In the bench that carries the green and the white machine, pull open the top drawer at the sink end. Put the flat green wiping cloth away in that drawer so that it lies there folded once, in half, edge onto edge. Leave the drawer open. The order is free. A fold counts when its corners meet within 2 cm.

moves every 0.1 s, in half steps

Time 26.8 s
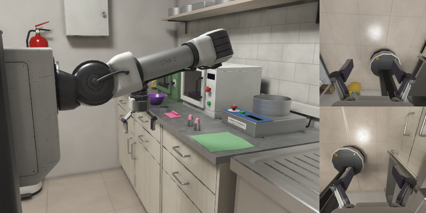C512 R479579499500600500592500538096e539499456 L299589476500600500593500538096e315469435

R501498496 L499498498
R512506505500506494500
R532520520502514483500
R551532536502520470500
R565542549502520462500
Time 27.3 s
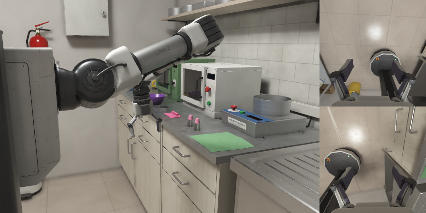C512 R487584505514599500595486528096e532489461 L299589476500600500593500538096e315469435

R569548558504516451500
R568552563506512445460
R561554565507504440460 L499500496
R553554567506496436460
R544554565507490434460
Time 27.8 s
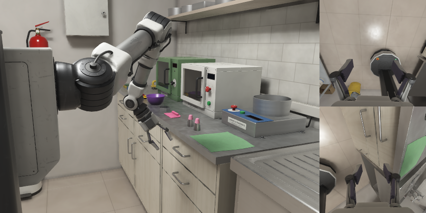C512 R503599523561579502577440522049e495484489 L299589476500600500593500538096e316469435

R535554563512486435475
R527554563516484436500
R520552561520482437500
R514550558525480439500
R511550555528476443500
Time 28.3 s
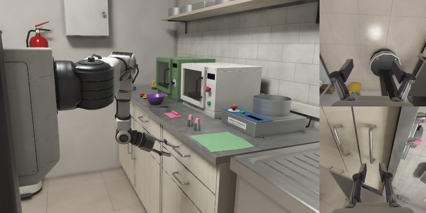C512 R508612538590539520535408518034e463516503 L299589476500600500593500538096e316469435

R504544547529476453500
R501534535528478464500
R499518521521484478500
hold
R500496500
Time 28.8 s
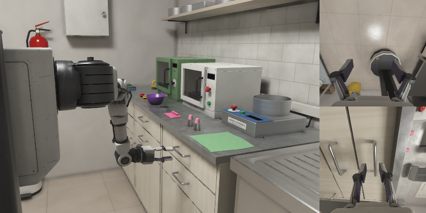C512 R509621546592509538508400503034e456541501 L299589476500600500593500538096e316469435

hold
hold
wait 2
R501494496
hold
hold
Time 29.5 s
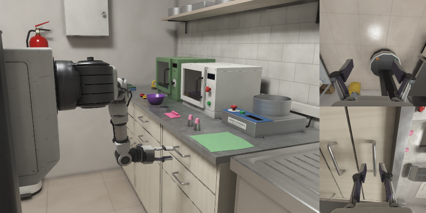C512 R509620546592509538508400503034e457540501 L299589476500600500593500538096e316469435

R499496498
hold
R504496499
R522496505
R544494511
R553494513 L499498498
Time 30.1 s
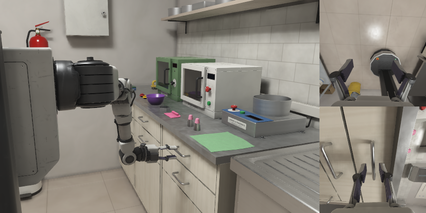C512 R515620548592509538508400503034e460540501 L299589476500600500593500538096e316469435

R547496512
R527496507
hold
hold
R499496496500500500466
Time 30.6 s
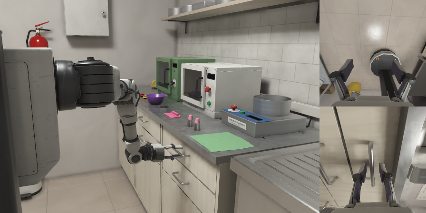C512 R519620549592509538508400503034e464541501 L299589476500600500593500538096e315469435

hold
hold
hold
hold
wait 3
R483494490
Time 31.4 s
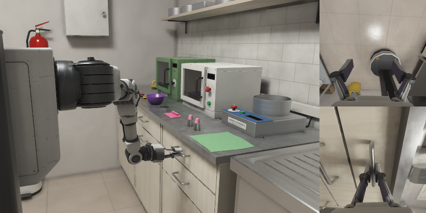C512 R520620549592509538508400504009e464541501 L299589476500600500593500538096e315469435

R462494483501500498500
R437494473503500495500
R418494466502500493500
R407494461502500493500
R402494460502500493500
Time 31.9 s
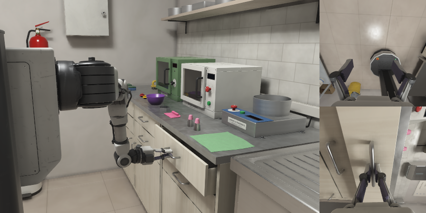C512 R506620543592505538505400502009e454541501 L299589476500600500593500538096e315469435

R402494460502500493500
R403494462502500493500
R402494460
R400494460501500496500
R402494460
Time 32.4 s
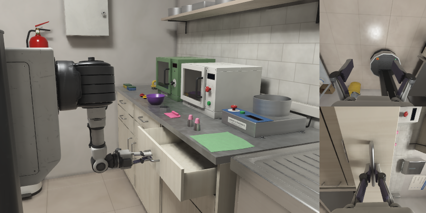C512 R483620534593501537501400500009e436542498 L299589476500600500593500538096e315469435

R402494460501498498500
R402494460
R403494462
R407494463
R415494467
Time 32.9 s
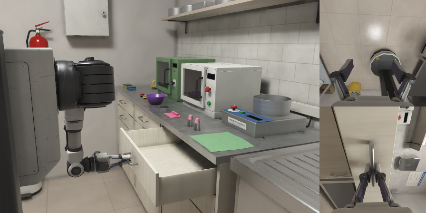C512 R461620525593500537500400500009e418542491 L299589476500600500593500538096e315469435

R431494473
R449494478
R468494488
hold
hold
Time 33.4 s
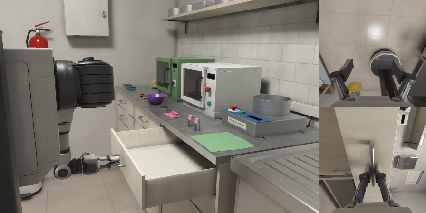C512 R451620521593500537500400500009e411543487 L299589476500600500593500538096e316469435

R491494496
R499496498500500500500
hold
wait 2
R501498498 L501498498
hold
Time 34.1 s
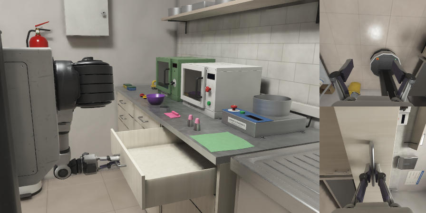C512 R451620521593500537500400500009e412543487 L299589476500600500593500538096e315469435

hold
hold
R501498498500500500525
hold
hold
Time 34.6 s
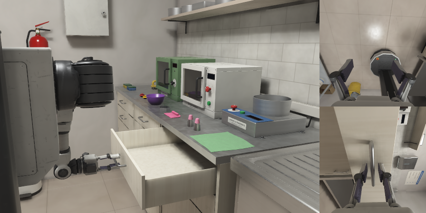C512 R451620521593500537500400500034e412543487 L299589476500600500593500538096e315469435

hold
hold
R488498495
R465496486500498500500
R452494482 L501498498
R451494480
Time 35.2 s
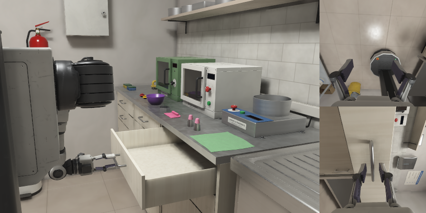C512 R446620519592500538500400500034e408543484 L299589476500600500593500538096e315469435

R467498486
hold
R499500498
hold
hold
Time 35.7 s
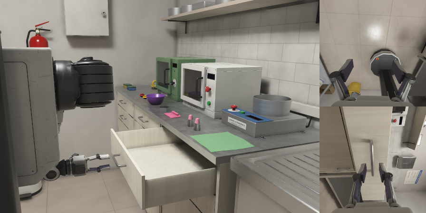C512 R441620517593500538500400500034e405543482 L299589476500600500593500538096e316469435

hold
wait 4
R502492499e502498499 L502490499e499498502
R502480499e502486499 L502478499e499486502
R501464498e502472499 L501464498e499472502
R501454498e500460500 L501454498e499464502
